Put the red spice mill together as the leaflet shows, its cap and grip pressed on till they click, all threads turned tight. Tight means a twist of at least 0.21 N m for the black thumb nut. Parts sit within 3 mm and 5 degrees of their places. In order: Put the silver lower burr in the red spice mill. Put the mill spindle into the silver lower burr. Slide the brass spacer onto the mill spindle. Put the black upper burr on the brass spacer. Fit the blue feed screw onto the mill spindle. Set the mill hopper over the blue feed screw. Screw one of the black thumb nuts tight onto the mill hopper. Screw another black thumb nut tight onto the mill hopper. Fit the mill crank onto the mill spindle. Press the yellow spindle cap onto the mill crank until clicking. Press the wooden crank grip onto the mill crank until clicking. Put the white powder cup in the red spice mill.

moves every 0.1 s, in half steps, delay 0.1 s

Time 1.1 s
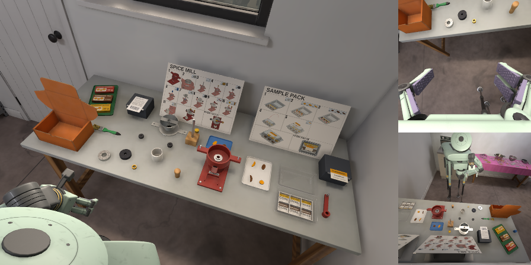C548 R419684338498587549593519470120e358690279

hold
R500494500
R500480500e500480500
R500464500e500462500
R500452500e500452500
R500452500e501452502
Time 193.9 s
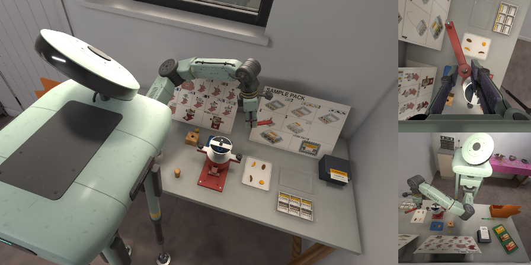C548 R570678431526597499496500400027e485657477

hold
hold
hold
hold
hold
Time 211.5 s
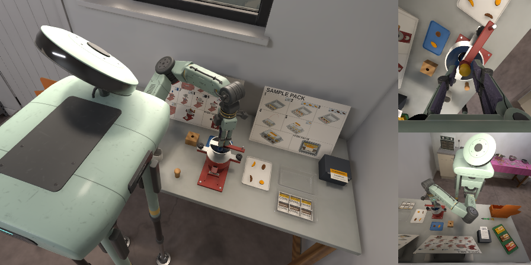C548 R543696418500600500523500403036e481658480

R500474500
R501460498e498476490
R501456498
R500460500
R500472500
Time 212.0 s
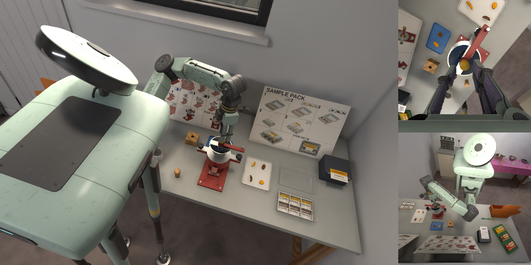C548 R543687418500600500523500403036e481653478

R500484500
hold
hold
hold
B498500500
B492502500
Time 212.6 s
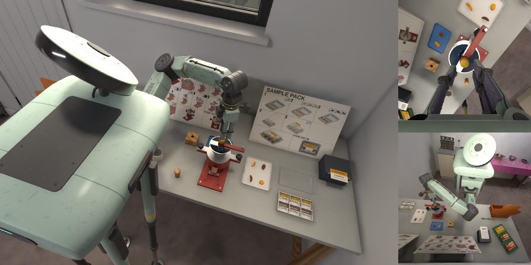C548 R543685418500600500523500403036e481653477

B483504500
B473506500
B464508501
B456510501
B449512501
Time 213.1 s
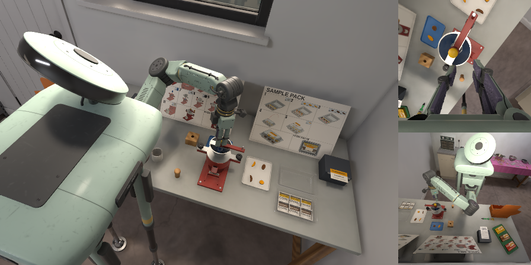C548 R535685405500600500524500403036e473653464

B444513500
B438515500
B435515501
B432516501
B430516501
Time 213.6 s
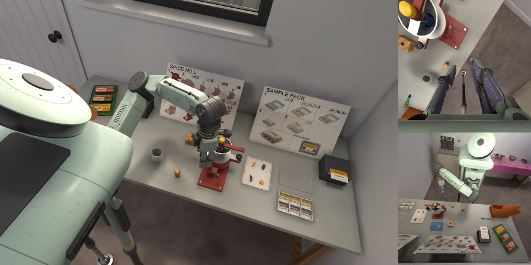C548 R518685376500600500524500403036e456653436

B428517500
B431516501
B433515501
B436515501
B440514500
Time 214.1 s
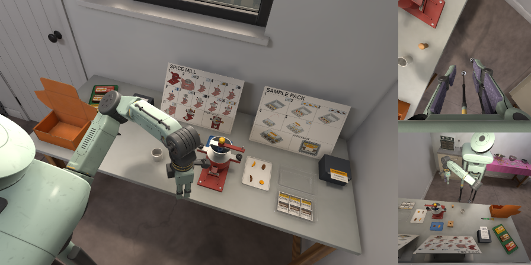C548 R499685345500600500524500403036e438653404

B446513500
B453511501
B460509501
B470507500
B478505500
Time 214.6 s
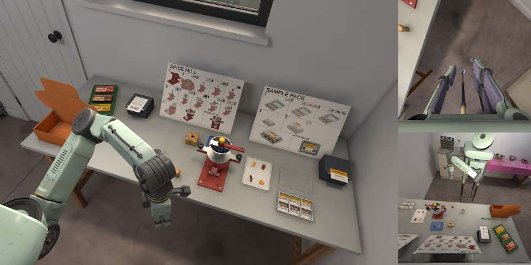C548 R487685324500600500524500403036e425653384

B488503500
hold
hold
hold
hold
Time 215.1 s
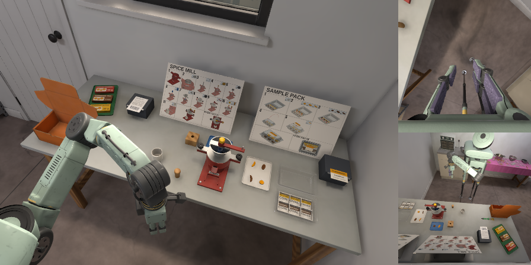C548 R486685322500600500524500403036e424653381

hold
R504510520504498493514
R505524542506494484500
R510538567508492475500e441528533
R512546580511490470500e427536537
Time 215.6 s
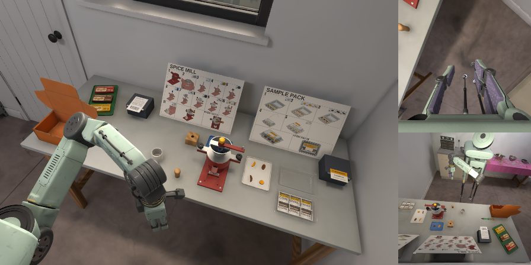C548 R487689330510599504528501404050e417656385

R514552590514488467500e419544538
R513556594515488465500e416552535
R514556595516488464500e414558531
R513554594515488465500e417562525
R513554594515488465500e416566519
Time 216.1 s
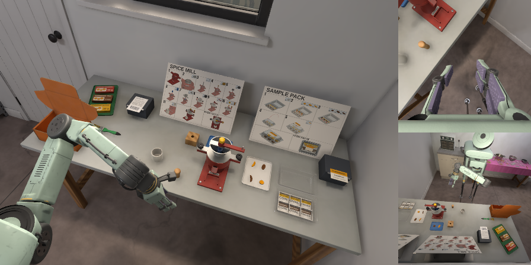C548 R490704354538591519539503408050e396670393

R513554594515488465500e415572515
R512554596515488465500e417572507
R510550594515490465500
R507546592515490468500
R503544593514490469500
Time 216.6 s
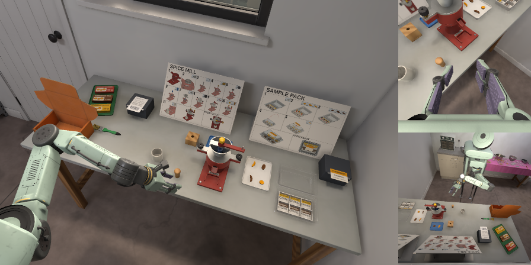C548 R493717378560572535548502413050e375689394

R497534591513490474500
R490524587510492480500
R485514572508494485500
R486508552505496491500
R492502527
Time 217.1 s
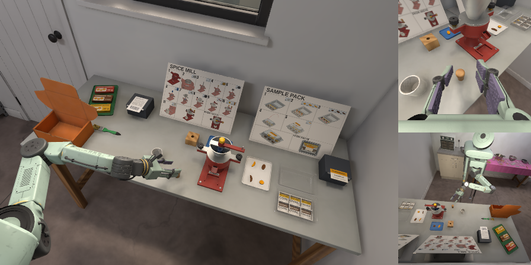C548 R490722398569558544554500416050e361702390

R496502510
hold
hold
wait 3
R507516504
R515534508501500499500
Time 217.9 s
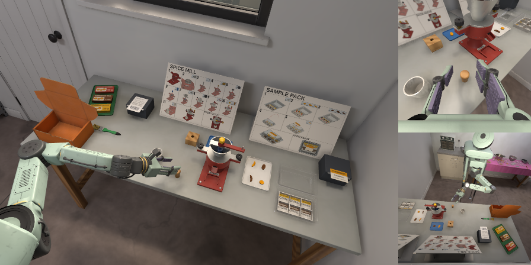C548 R490724399569558544554500416050e361703390

R519550512
R519558512
R516556512
R515550508
R510538506
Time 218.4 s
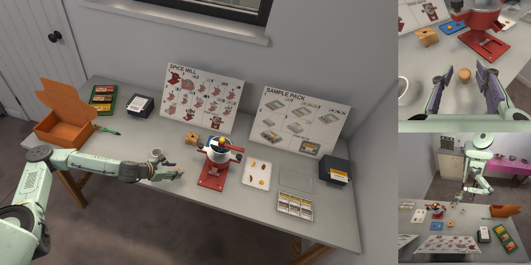C548 R495737402569557545554500416050e364712389

R507528504
R503514503
hold
hold
R500500500500500500469
hold
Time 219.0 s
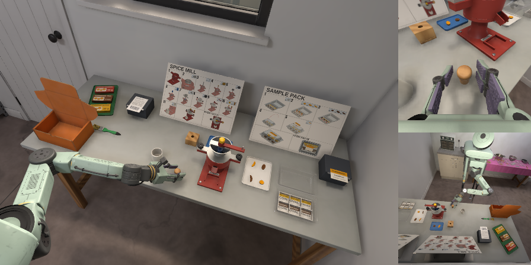C548 R496741403569557545554500416050e365714389

hold
hold
hold
hold
hold
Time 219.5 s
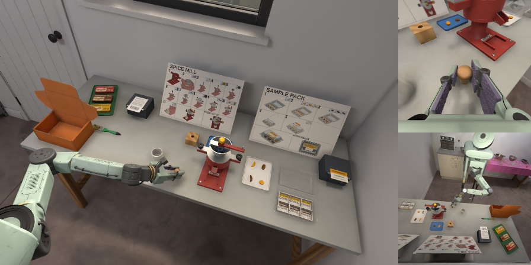C548 R496741403569557545554500416028e365714389

hold
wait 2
R500476500
R504452498500498500500
R525434490500492500500
R548426481500486500500
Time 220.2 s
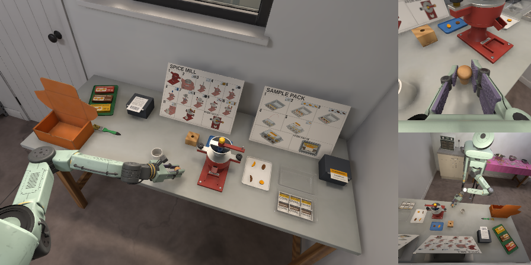C548 R496735403569557545555500417028e368709391

R572428473500478500500
R582434468500474500500
R590438465500474500500
R586440469501476499500
R586438472501476499500
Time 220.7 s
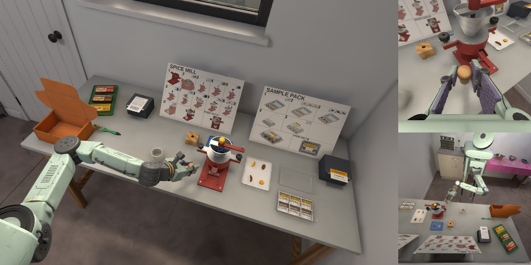C548 R516717395558558557570500429028e402697395

R584438478501478499500
R581438484500482500500
R577438491500484500500
R575438500501488499500
R571438507501492499500
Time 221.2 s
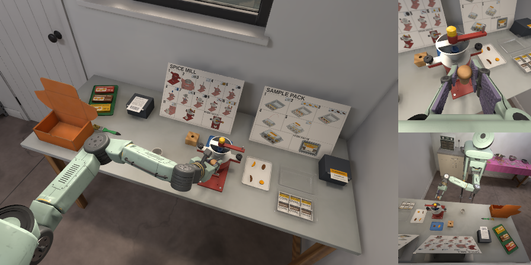C548 R535703391548558566581500441028e427688389

R567440514501494499500
R563440516503496500500
R553450515503498500500
R539464510501498499500
R520482507
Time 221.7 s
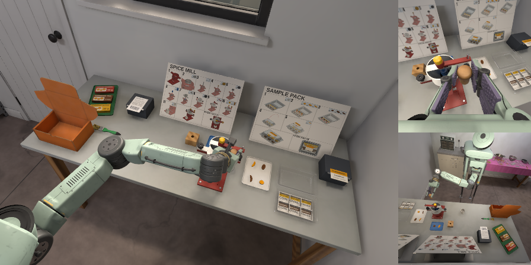C548 R553687394543557570585501447028e445677378

hold
hold
hold
hold
hold
hold
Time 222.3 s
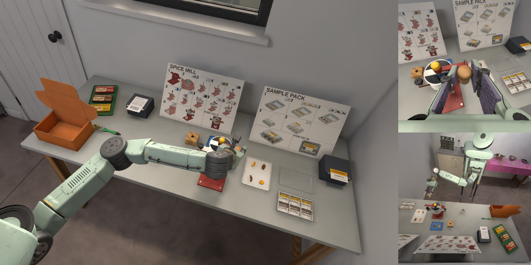C548 R555685395544557570585500447028e445677377

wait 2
R510502516
R520504531
R527506542
R528504544
R531504546
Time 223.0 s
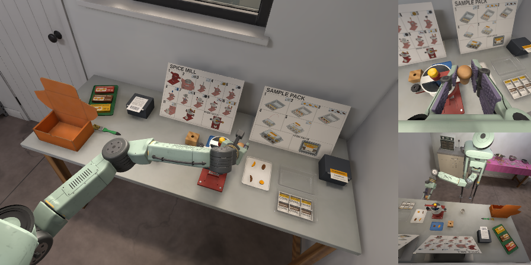C548 R560686403543557570585500447028e448677375

R530504542
R522510535
R514514523
R508518512
R503520503
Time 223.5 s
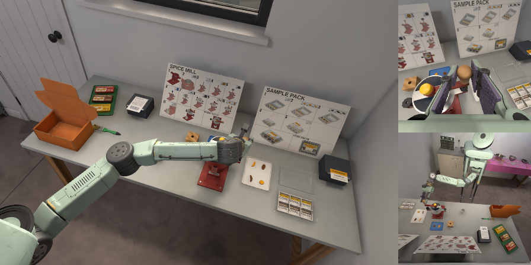C548 R565689411543557570585500447028e451679373

R500514500
hold
hold
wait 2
R500512500
R500524500
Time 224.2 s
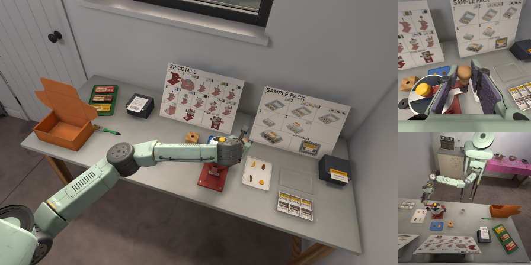C548 R565691411544557570585500447028e451680374

R503526500502500507500
R506520500504500511500
R505516497504500511500
R504520498501500508500
R503524500
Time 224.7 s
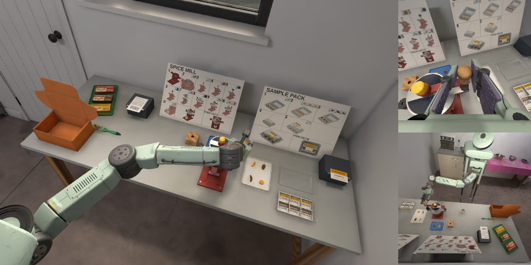C548 R565695410540557572585507447028e453681371

R503528500499500504500
R503528500
hold
R501520501
R501518501
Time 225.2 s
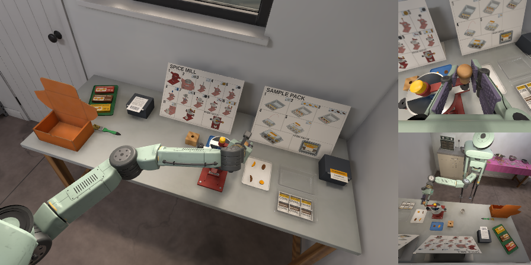C548 R566696410539557572584508447027e454681371

R501510501496500499500
R499502501496500496500e495494506
R497494503494500492500
R496488502494500489500
R496486502497500492500
R497486500
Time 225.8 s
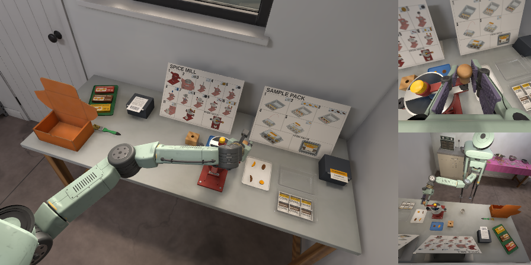C548 R565695411543558570585501447027e451681374

hold
R500494500
hold
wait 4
R499502499
R499506499
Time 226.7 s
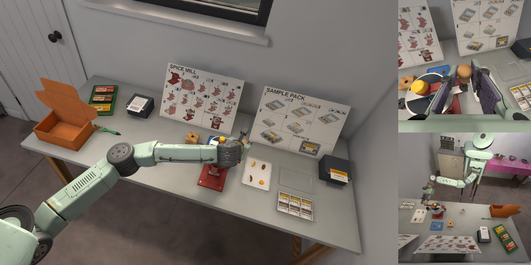C548 R565694411543557570585500447027e451681374

R500506500
hold
hold
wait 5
R499502499
R499506499500500500519
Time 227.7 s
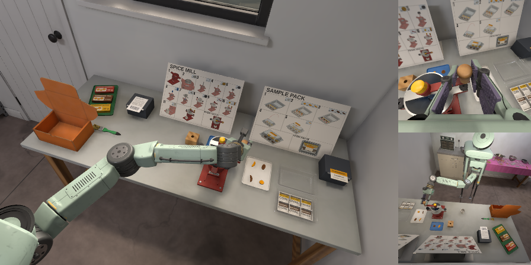C548 R565695411543557570585500447027e451681374

R499506499
hold
hold
hold
hold
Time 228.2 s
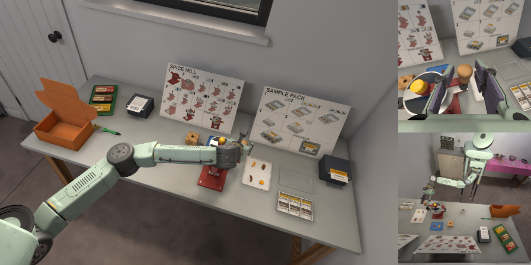C548 R565695411543557570585500447046e450682374

hold
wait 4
R490488484
R478474467
R460462454500502500500
R442464457500502500532
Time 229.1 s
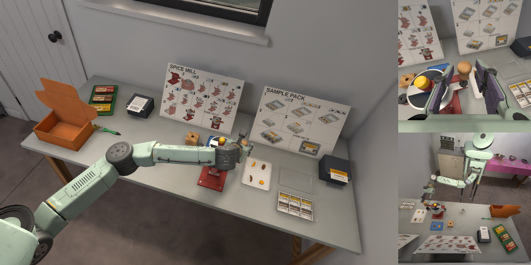C548 R562692406544557570585500447046e447680376

R418482475500504500500
R399504499500508500500e403508561
R392520517499508501500
R391526521499506501500
R396530520
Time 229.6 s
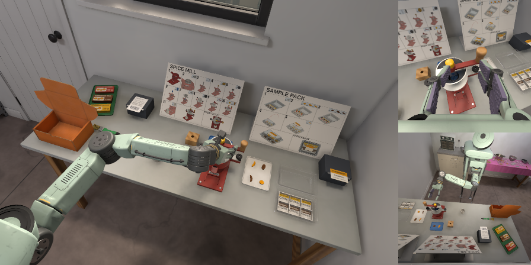C548 R541690402548556568582500442065e429681387

R402534523
R407536524
R408538523499498501500
R411540522499496501500
R412542524499494501500
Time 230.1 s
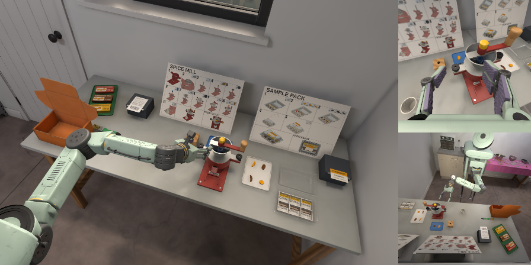C548 R513699408548557567581500442078e400692396

R417540525499492501500
R418542523499492501500
R418544523499492501500
R419544525500492500500
R421542523500490500500
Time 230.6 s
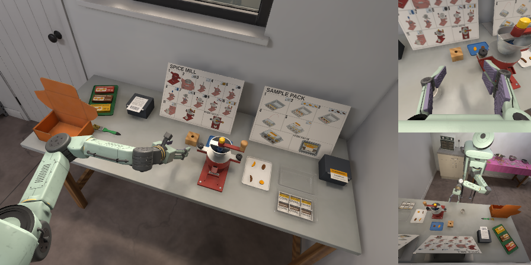C548 R492710414544557569585500447078e378700395

R421542523499490501500
R421540523499492501500
R423540523499492501500
R437532517500494500500
R454524513
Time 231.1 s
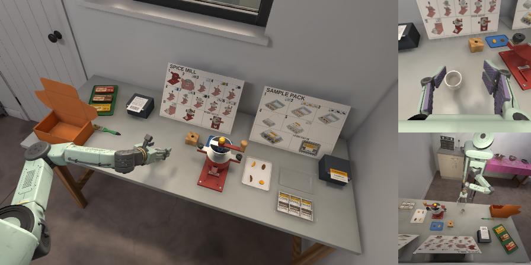C548 R471721420539557572588500453078e359708388

R475512507500498500500
hold
hold
hold
R500500500
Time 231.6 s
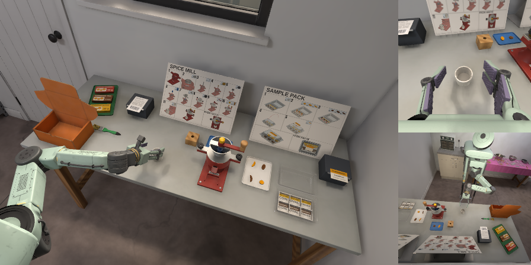C548 R467723421538557573589499454078e356709387

hold
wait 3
R500518506500498503500
R501536511
R505552515
R505558518
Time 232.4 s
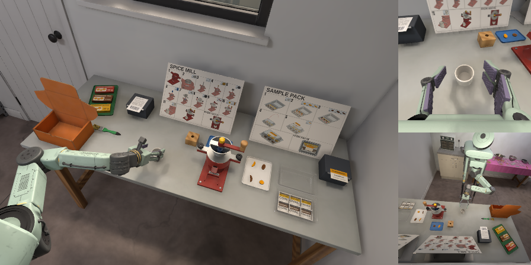C548 R467729423536558573589501455078e357712386

R507558517
R508550515
R506538511
R505526507
R502516504
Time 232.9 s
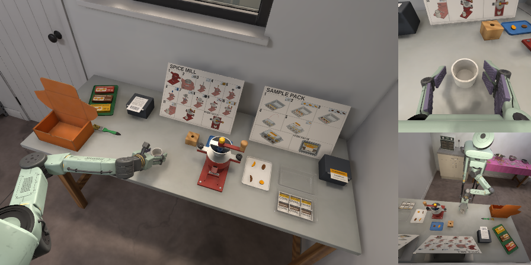C548 R469741426537557573589501455078e357717385

hold
hold
R500498500500500500465
hold
R500500500
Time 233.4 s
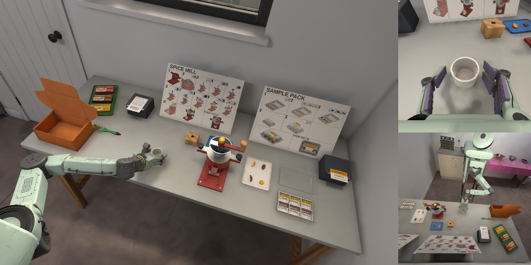C548 R469742427537557573589501455072e357718385

hold
hold
hold
hold
hold
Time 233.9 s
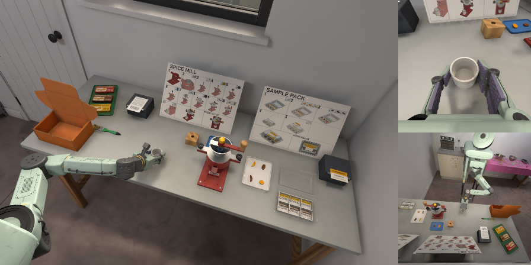C548 R469742426537557573589501455052e357718385

hold
hold
R501478499
R507454493
R528442474500502500500
R551446454
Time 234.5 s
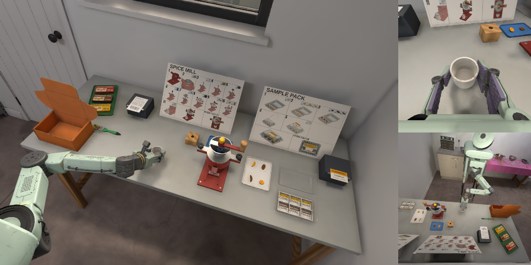C548 R470736425537558573589501455052e358715386

R571460438500502500500
R583472427500504500500
R586480424500504500500
R585482423500504500500
R585482425501504499500
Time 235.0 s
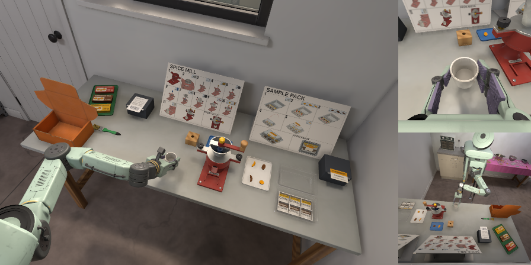C548 R492727406539558572588501452052e385709394

R583484427501504499500
R584488430500504500500
R582494431499504499500
R583500437
R582510444501504499500
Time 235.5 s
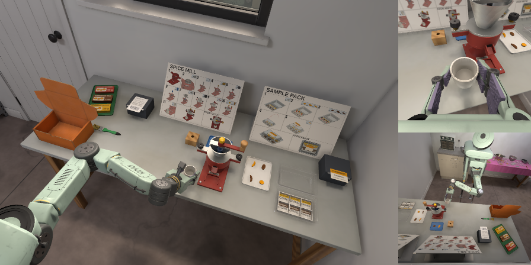C548 R514725388541558570586500449052e413706392

R578526457
R572540467500504500500
R557542481
R539534489500502500500
R520520496
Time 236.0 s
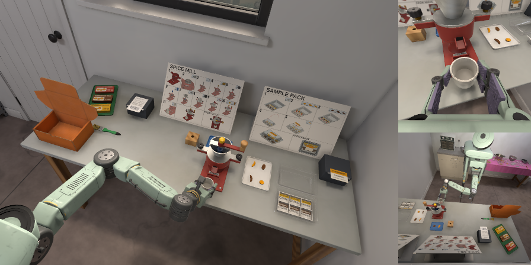C548 R530733381542558570585501448052e429709387

R507506498
hold
hold
hold
hold
R499498501
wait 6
R504510514
